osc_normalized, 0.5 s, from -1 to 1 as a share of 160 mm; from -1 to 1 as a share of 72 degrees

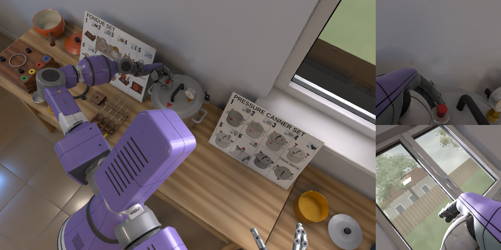R 358 -301 512, 51 86 -7, 84 -47 27, 96, tips 15 -12 123, 21 106 124, 4 106 125, -13 107 122. L 460 430 208, 29 -64 -71, -91 -41 -1, 29, tips 15 -25 124, 24 -68 125, 6 -70 125, -10 -43 56. Base. Camera 73 -234 1335, 28 35 -90, 84 -55 5

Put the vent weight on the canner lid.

[0.000, 0.000, 0.000, 0.000, 0.000, 0.000, -1.00, 0.000, 0.000, 0.000, 0.000, 0.000, 0.000, 0.000, 0.000, 0.000, 0.000, 0.000, 0.000, 0.000, 0.000, 0.006, 0.000, 0.000, 0.000, 0.05, 0.000, 0.048, 0.000, 0.000, -0.048, 0.000, 0.000, -0.041, 0.000, 0.000, 0.010, 0.047, 0.000, 0.000, 0.000]
